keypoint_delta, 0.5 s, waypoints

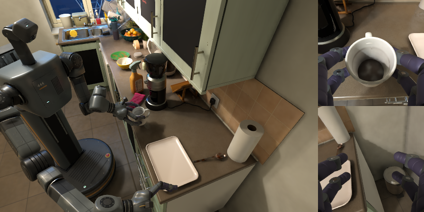R 65 754 245, 90 38 21, 13 23 -96, 90, tips 22 -55 176, 22 54 176, -22 54 176, -22 -55 176. L -115 780 762, 79 56 26, 31 0 -95, 62, tips 22 41 175, 22 -40 175, -22 -44 176, -22 45 175. Camera 879, 1 68 74, 100 -1 0

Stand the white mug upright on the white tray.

R500501500500498504501500495t500500500i500500500m500500500r500500500 L603490359495500493517500468t500483496i500528493m500530493r500471494
